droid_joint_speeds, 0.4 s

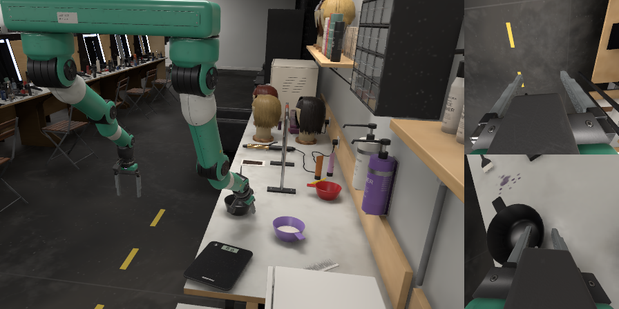R joints 19 13 49 13 -23 6, 436 -326 35, 64 -12 -76, -48 -83 -27, 42. L joints 0 48 7 0 -55 0, 420 200 59, 0 0 -100, 0 -100 0, 80. Torso joints 508. Base. Camera -935 -426 782, 93 12 -35, 14 -99 3

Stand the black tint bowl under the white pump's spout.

[0.00, 0.00, 0.00, 0.00, 0.00, 0.00, 0.97, 0.00, 0.00, 0.00, 0.00, 0.00, 0.00, 0.00, 0.000, 0.000, 0.000, 0.000]
